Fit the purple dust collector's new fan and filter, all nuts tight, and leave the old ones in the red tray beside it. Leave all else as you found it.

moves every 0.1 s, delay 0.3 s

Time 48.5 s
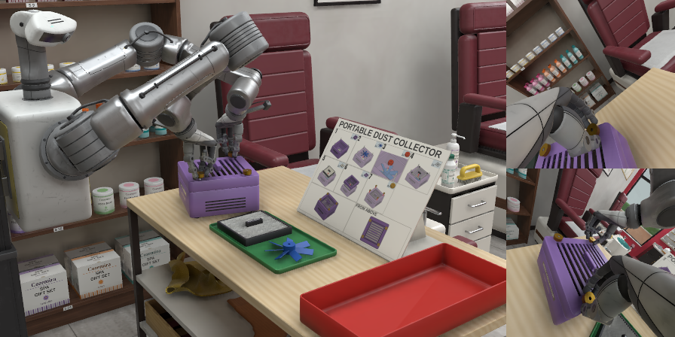C518 R460631656501600500563500578017t516533634i526565635m507567635r489547560e489531581 L482631709500600500547500412018t516467634i525433635m507432635r489457569e418545707

R502499500500521500500t500499500i500501500m500501500 L499499500500481500500t501487496i499506498m500505498r500500497
R502499500500537501500e484500532 L499499501500465500500t501487496r500499497
R501499500500550500500i500501500m500501500 L499499500500451500500t501488497i500505498r500499497
R499499500499556500500t500501499i500501500m500502500 L498499500500444500500t501487496i499505498r500499497
R498499500499558500500t500499499i500504500m500504500 L498500500500443500500t500487497m499506498
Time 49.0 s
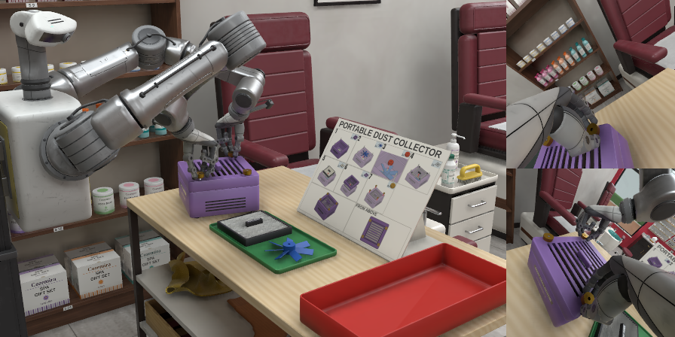C518 R460631656500600500578500563020t515530635i526566635m507568636r489547560e488531585 L482631709500600500564500423018t516467634i525433635m507432635r489457565e420547707

R499500500499558499500t500497499i500506500m500505500r500498503e484515536 L499499500500443500500t500487497r500499498
R499500499499558499500t500501500i499498500m500497500r500497511 L499499500500443499500t500487497
R498500499499558500500t500501500 L498500499500443499500t500488496i499507498r500498499
R498501499499556500500t500500501 L498499499500445500500t500489496
R499501499500549500500t500503500i500499500m500499499e503520509 L498499499499452500500t500489496e481510523
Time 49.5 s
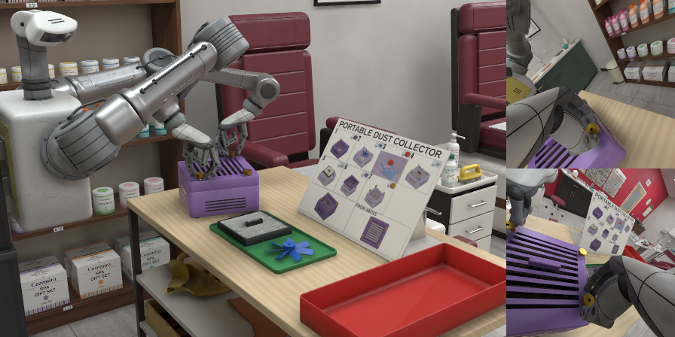C518 R461630657500600500594500467028t515527634i526570635m507572636r489545562e478534605 L482631710500600500599500515017t516465634i525432635m506432635r489455561e426564705

R500501499500537500500t501508498i500499499m500497498r500500499 L499499499499464499500t500492498i499505499m500504498
R499500499500513501500t501513497i499496499m500493497r500500497 L499498499499487499500t500498500i500501500m500501500
R499500499500489501500t501513496i499495498m499492497 L499498499499511499500t500501500i500499500m500499500r500501500
R499499498500466500500t500511497m499491497r500500497 L499498498500534500500t500501500
R499499498500450500500t500511497i499495498r500500497 L499498498501549500500t500501500m500499500
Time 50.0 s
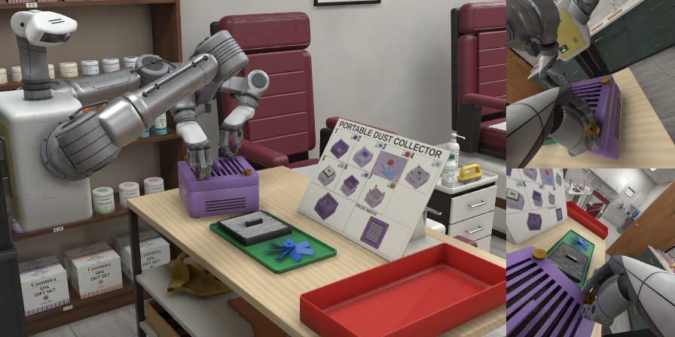C518 R461631657500600500539500408019t516532634i525565635m507570636r489544571e478543611 L482631710500600501557499582018t516466634i525432635m506432635r489453560e418570717

R499499498500444500500t500511497r500500497e500480487 L499497498501555500500t500501500i500499500
R499498497500443500500t500511497r500500497 L499498498501557500500t499504500i500497500m500497500
R499498496500442499500t500511497i500498500r500501497 L499498497501557501500t499504500
R499499495500442499500t500511497i500500501r500501497 L499498497502557501500t500501500i500502500m501500499r500502511
R500499496500443500500t500512497i500499500r500501497e521491460 L499498497502557500500i500504500m501500500e494467495
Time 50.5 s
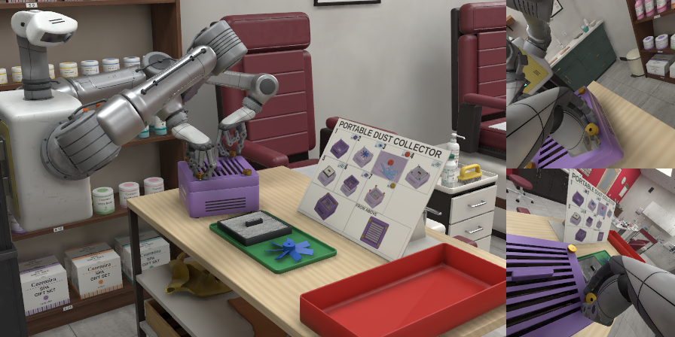C518 R461631658500600500591500459016t516533633i524562634m506568635r489544566e477537609 L482631710501600499598499522022t516468634i525430635m506429636r489454560e425567708

R501499497500444500500t500512497e524495454 L500499498501556500500t500500501
R502499497501451500500t500513497r500501498 L500499498501549501500i500504500r500500503
R501498498501463500500t500510498m501497499r500501499 L500499498500536500500t500496499i500501500m500502499
R501498499501486500500t500503500i500498500m500499500r500500501 L499500500500513500500t501489497i499503499m500506498r500500498
R502498500501511500500t500500499i500499500m500501500 L499499500500488500500t501484496i499506498m500508498r500500497
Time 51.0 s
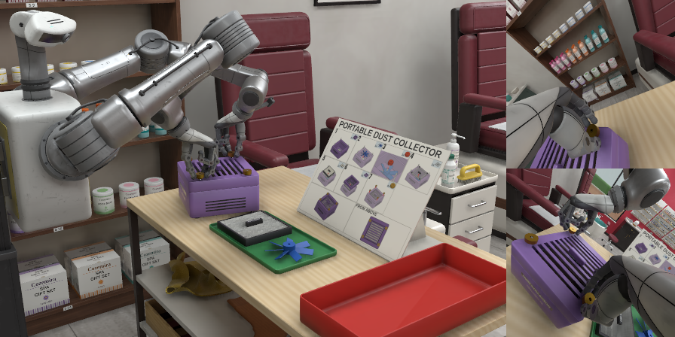C518 R460631656500600499582500557017t516532634i525564635m506566635r489545561e485531591 L482631710500600500569500428025t515471635i525432635m507427635r489456571e422551705

R501498500500534500500t500500499m499502500e486499529 L499499500500465500500t501488497i499505499m500505499r500500497
R500499500500549500500t500500499i499500499 L499499500500450499500t501487497m500504499r500500497
R499499500500556500500i499501499m500502500 L499500500500444499500t501488496i499506498r500500497
R499499500499557499500t500498500i500503500m500504500e480510541 L499500500500442500500t501487496i499507498m499506498r500500497
R499499500499557499500t500498500i500504500m500504500 L499500500500442500500t501487497r500499497
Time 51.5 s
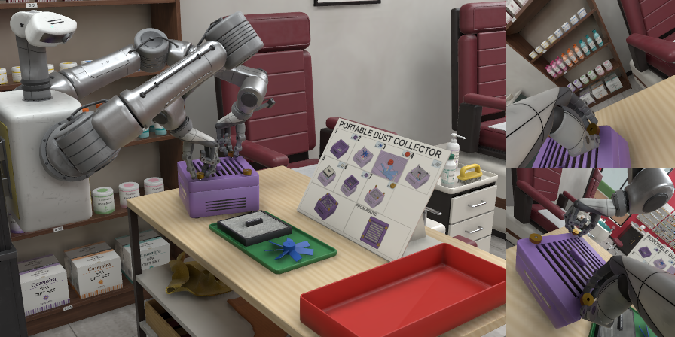C518 R461630656499600500588500547021t515529634i525565635m506567635r489545562e486531588 L482631709500600500577500436018t516467634i525434635m507431635r489456568e422550706

R499500500499557499500t500501500i501501501m501498500r500498509 L499500499500443500500t501487497m500507498r500499497
R499501499499557500500t500501500i501497500 L499500499500443499500t500488497i499508498r500499497
R499501499500555500500t500501500i501497500e500522515 L499500499499444499500t500488497r500499497
R499501499500548500500t500501500i500501500m500501500 L499500499499451500500t500488496
R499501499500538500500t500506499i499500500m500498499r500501500 L499499499499461500500t500488496r500499498
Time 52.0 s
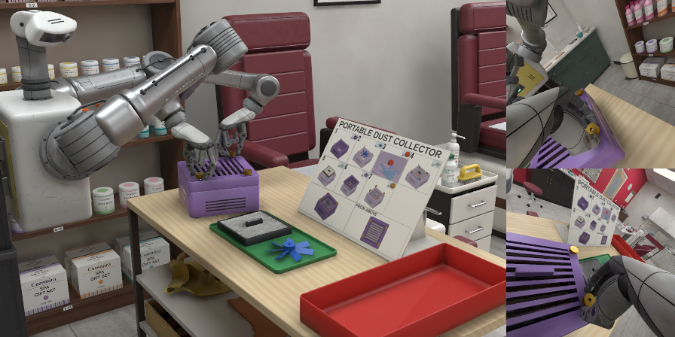C518 R461630657500600500585500448025t515527634i525568635m506570635r489543567e478537607 L482631710500600501594500534017t516466634i525433635m507431635r489455563e426566707

R500500499500521501500t501512498i499496499m500494498r500500497 L499498499499478499500t500488496r500499499
R500500499500507501500t501514497i499494498m500492497 L499496499499492499500t500488496
Rt500510497r500500497 L500495499t500488497m499508497
R499499499500498500500t500511497i499494498m499491497r500500497 L500495499500501500500t500488497
R499499499500492500500t500511497r500500497 L499497498500508500500t500488497
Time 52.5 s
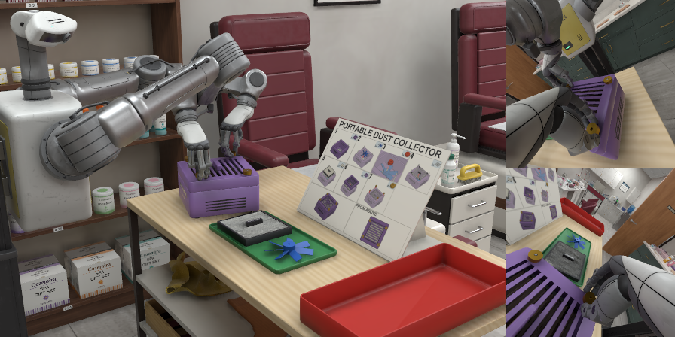C518 R461631657500600500535500406019t516534633i525566635m507570636r489544569e479545611 L482630710500600500553500585017t516466634i526433636m507431635r489454560e416571719

R499499499500481500500t500510497r500500497 L499498498500519500500t500488497
R499499499500464500500t500510497r500501497e495487498 L500498498500535500500t500488496
R500499499500450500500t500510497r500501497 L500498498501549500500t500488496
R499499498500444500500t500510497i499495499r500501497 L499498498501556500500t500488496e522483469
R499499497500443500500t500510497 L499498498501557500500t500489497
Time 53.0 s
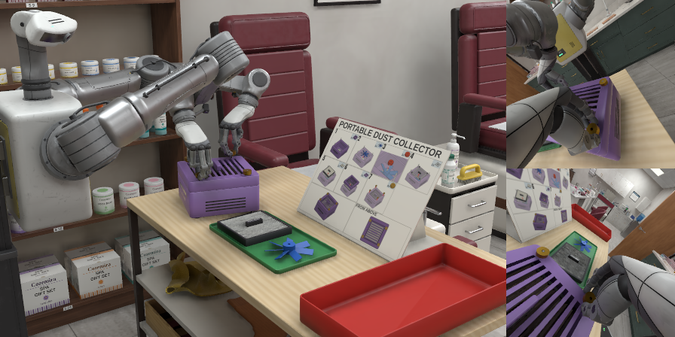C518 R460631657500600500553500415017t516534633i525565634m506569635r489543565e479544611 L482630710500600500568500573017t516466634i526434636m507431635r489454560e418570716

R499498497501443500500t500510498i500498500r500501498e510483474 L499497498502557500500t500488496
R500499497501442500500t500511497 L499498498502557500500t500488496
R500499497500442499500t500512497m501494498r500502499 L499498499501557501500t500487496
R501499496500444499500t500512496m501495498 L500498499501554501500t500487497i499506498
R502499497501450500500t500512497e523499454 L500498499501548500500t500486496m500505498
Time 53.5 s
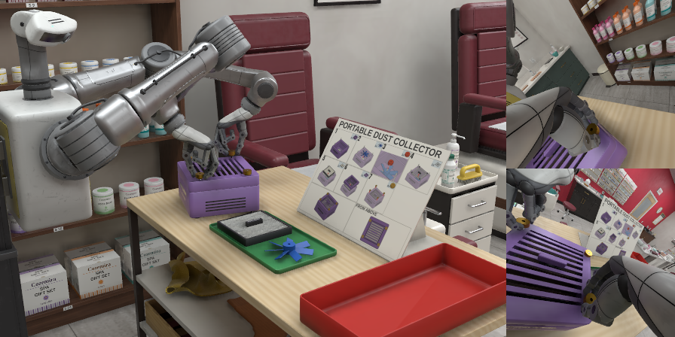C518 R460631657499600500600501500016t516533634i525563635m506567635r489545561e479534604 L482629710501600499598499480017t516467634i526435635m506432635r489454560e425560705

R502498496501461500500t500511497i499498499 L500498498501538500500t500486496
R502497498501478500500t500512497 L499498499501521500500t500486496
R502496499t500511496 Lt500486496
R502495500t500512496 Lt500486496
R501494500t500512496 Lt500486496
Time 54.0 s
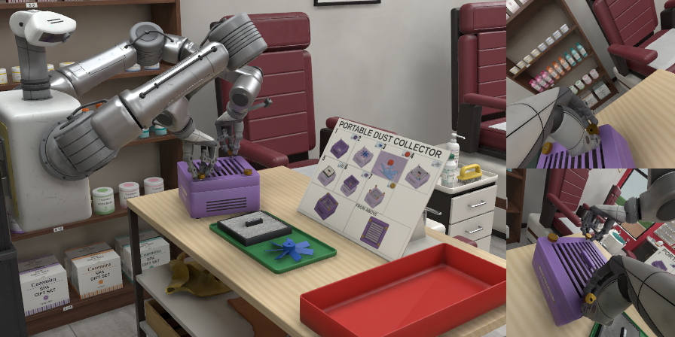C518 R460631656500600499566500575016t516533634i525564635m507568635r489547560e489531584 L482629709500600500549500413017t516467634i526435635m507432635r489454560e419545707

Rt500510497i500498499m500496498 Lt500486496
Rt500511497i500497499m499495498 Lt500487496
Rt500512497 Lt500487496
Rt500512497 Lt500486496
Rt500512497 L499498499t500487496
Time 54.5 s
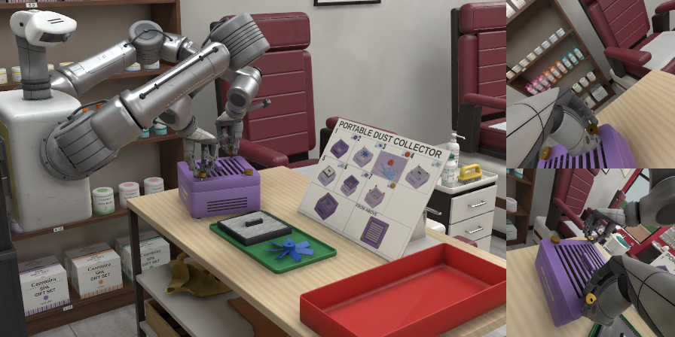C518 R460629656500600500564500577016t516533633i525563634m507568635r489547560e490531580 L482629709500600501548500412017t516467634i526435635m507432635r489454560e418544707

R499500499t500511497m500494498 L499494499t500487496
R499501499t500508498m500496499 L499489500499502500500t500487496m500506497
R499502500t500502500i500499500m500499500 L496486503499507500500t499487497
R499502500t500499500i500501500m500501500 L493487506500512500500t499487497
R499501500500503500500 L488489511500516500500t499487497
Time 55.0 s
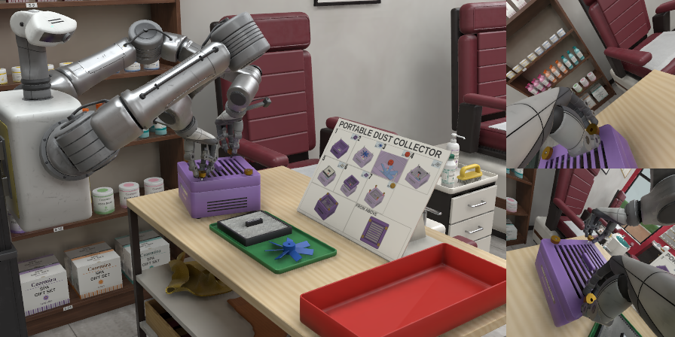C518 R460629656500600500564500577016t516534633i525563634m506568635r489547560e490531580 L482628709500600500547500412017t516467634i526435635m507432635r489454560e418544707

R499500499500506500500t500500499i500502500m500501500 L485492514500519500500t499487496m500506498
R500500499500511499500t500500499m500502500 L483496516500519500500t499487496
R501499498500514499500t500497500i500504500m500504500 L483500515500519500500t499487496
R502500498500515500500t499497500 L485506514500519500500t499487496
R502500497500513500500t500498501i500501501m500497500r500497511 L487511512500519500500t499487496
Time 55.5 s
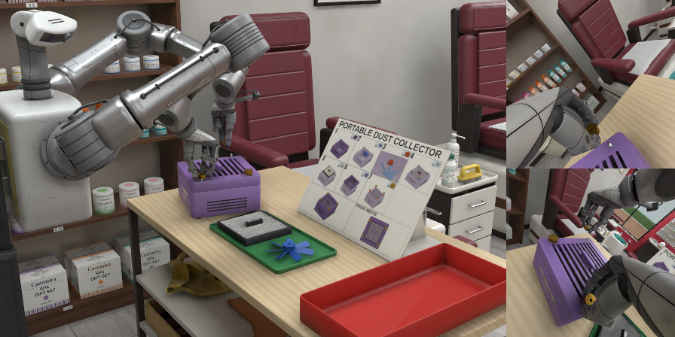C518 R460630656500600500569500572020t515531633i525564634m506569636r489547560e490532582 L477623715500600500522500402017t516467634i526435635m507432634r489454560e409537713

R501500498500508500500t500499501i500499501m500495500 L490516509500519500500t499487496
Rt500499501m500495500 L492519506500519500500t499487497
Rt500502500i500501500m500499499 L494521504500519500500t499487497e489507511
Rt501507499i500498500m500498499r500500499 L495521503500519499500t499487496
Rt501512497i499496499m500495498r500500497 L496521502500519499500t499487496
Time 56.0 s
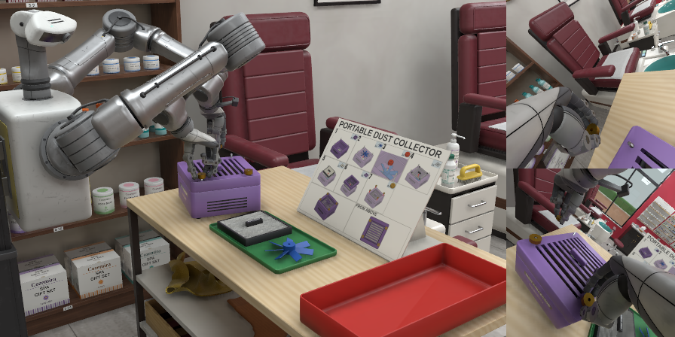C518 R461631656500600500583500556023t515528634i525566635m506568636r489544570e488532587 L470629722500600500487500401017t516467634i526435635m507432635r489454560e396536722

R499500498500499500500t501515496i499493498m500493498 L496522502500519499500t499487496
R500499499500493500500t501514497r500500497 L497522501500520500500t499487496
R500498499500486500500t501513497r500500497 L498522500500520500500t499487496
R500497499500482500500t501513497r500500497 L499522500500519499500t499487496m500507497
R500496498500483500500t501513496m500494497r500500497 L499522500500518499500t499488496
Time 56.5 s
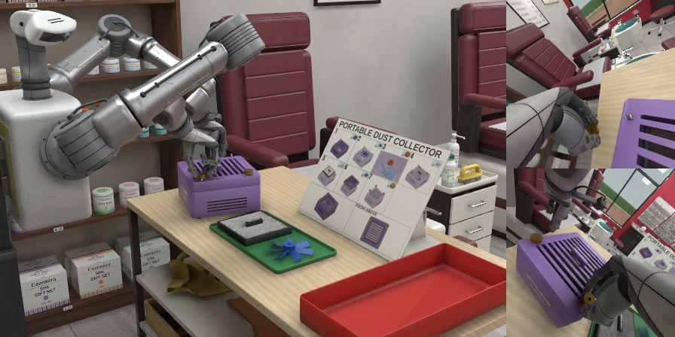C518 R461631656500600500582500558018t516532634i525565635m506567635r489544568e488532587 L468641724500600500453500412017t516466634i526435635m507432635r489454560e390541728

R501495498501487500500t501513496r500501497 L498521499500518499500t499488496
R501495499501491500500t501513496m500493497r500501497 L499518499500517499500t499488496
Rt501513497r500501497 L499516499500515500500t499488496
R500497499500498500500t500510497i500497499m500494498r500501498 L500514499500512500500t499487496e501508502
Rt500508498i500498499m500495498r500501498 L499512500500507499500t499488496e503507501
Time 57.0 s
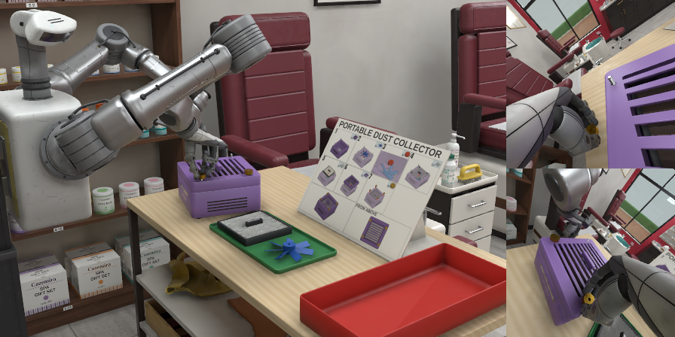C518 R461630656500600500563500577017t516532634i525564635m506566635r489544563e491532579 L468653724500600500425500434016t516466634i525436635m507432635r489454560e386547733

Rt500508498i500498500r500501499 L500509499500503499500t499491498i499503499m499505498
Rt500509498 L499505499t500498500i500501500m500502500
Rt500509498 Lt500501500i500499500m500499500
Rt500509498
Rt500509498 Li500499500m500499500
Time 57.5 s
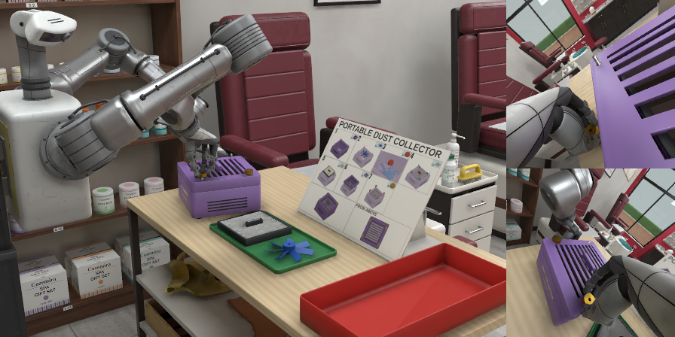C518 R461629656500600500561500579018t515532634i526564635m507567635r489546560e491532578 L468660725500600500416500446017t516467634i525436635m507432635r489454560e385551735

Rt500509498i499498499 L500500499t500501500i500499500m500499500
R500499498t500509498 Lt500503500i500496500m500496500
Rt500509498 Lt499505500i500492500m500495500r500501504
Rt500509498 Lt499506500r500501506
Rt500509498 Lt499506500m500499500r500501506
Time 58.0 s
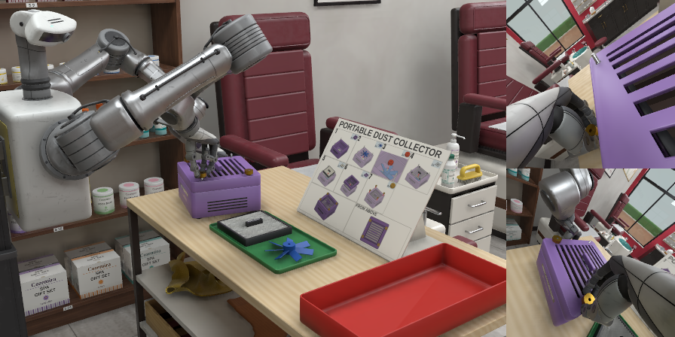C518 R461629656500600500561500579017t515532634i525564635m507567635r489546560e491532578 L468660725500600500416500446021t515469634i526434635m507430635r489454560e385552735

R500497499t500509498 L499497498r500501506
R500492499t500509498 L499491498i500499500r500501505
R500486497500503500500t500509497e495490496 L499482498500501500500t500499500r500501504
R500483492500508500500t500511497i500497499m500494497 L498471497500504500500t500497500r500501502
R500483485500512500500t500508498i500498500m500494498 L496462494500507500500
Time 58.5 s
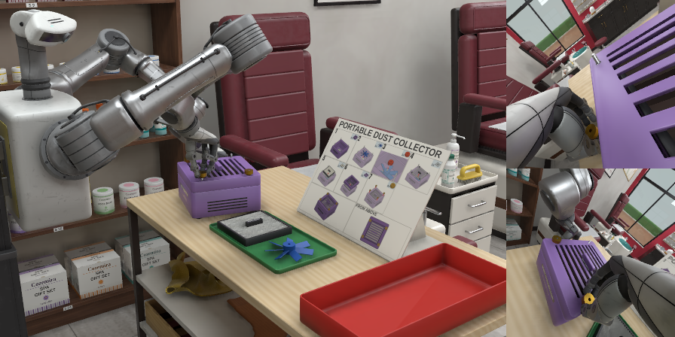C518 R461629656500600500561500579018t515532634i525564635m507567635r489546560e491532577 L468660725500600500416500446033t514476634i526427635m507426635r489455568e385552735

R502485477500515499500t500509498 L492456489500509500500t500497500i500501500m500501500
R503488470500517499500t500510497i499497499m499493497 L488456483500511500500t500500501i500501500m500500501
R503492466500519500500t500512497i499496499m499492497 L483458476500511501500t500498500m500501500
R504495465500520500500t500512496i499496498 L478462470500511501500t500499500m500500501e473479496
R505498464499519500500t500512497 L474467465499512501500t500499500e473482496
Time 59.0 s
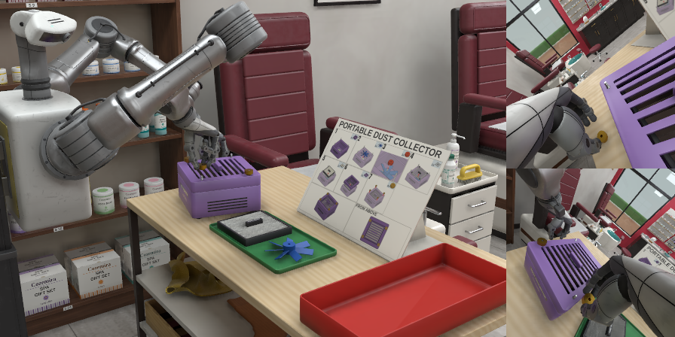C518 R462621649500600500575500566017t516532634i526564635m507567635r489546560e488525573 L465642722501600500410501455030t515473634i526426635m507426635r489457571e377542734

R504500464499519500500t500512497 L473473464499512500500e475487496
R504504464499520500500t500512497 L475479466499510500500t500501500m500500499
R504509466499520500500t500512497e500501500 L480486472499508501500m500500499
R504515469499520500500t500512497 L487491481500505501500
R503521473499519500500t500512496 L492495489500503501500
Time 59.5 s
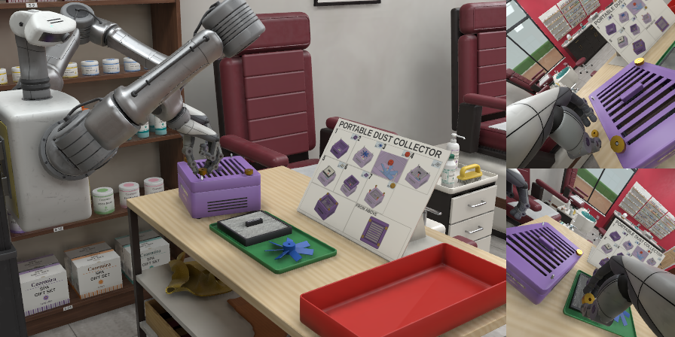C518 R464619630500600501593500536017t516533634i525564635m506567635r489546560e487522567 L453625706501600500403501475029t515472634i526427635m507426636r489457571e361531732

R503526477499519500500t500512496
R502530481499520499500t500512496
R501532484499520499500t500512497m500492496
R500533488499519500500t500512497e508528528
R500533491499519500500t500512497
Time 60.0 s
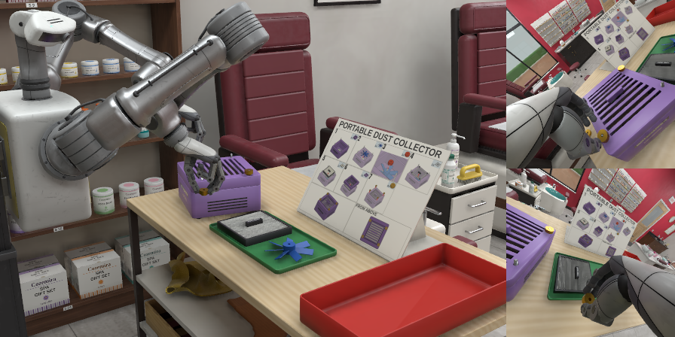C518 R466630616500600501600500501017t516533634i525564635m506567635r489546560e489526570 L448621699500600500402500482030t515473634i526427635m507426635r489457571e356529732

R500533493500519500500t500512497
R500532495500519500500t500512497
R500529496500517500500t500512497
R499525497500514500500t500512496
R499519498500510500500t500512496
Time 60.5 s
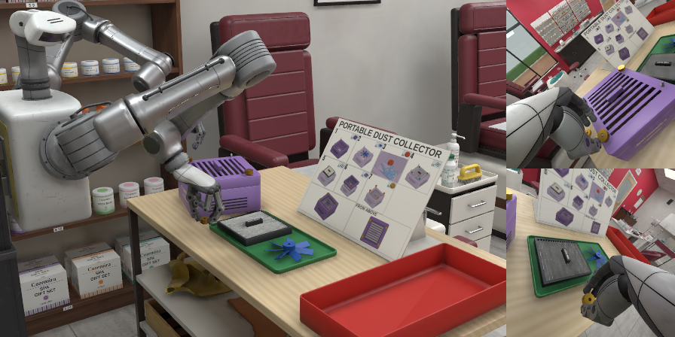C518 R466648611500600500594500465017t516532634i525564634m507567635r489546560e494541584 L448621699500600500402500482030t515473634i526427635m507426635r489457571e356529732

R499514499500505500500t500512496
R500509499500502500500t500507499i500498500m500496499
R500504499t500501500i500499500m500499500
Rt500499500i500501500m500501500
R499500499
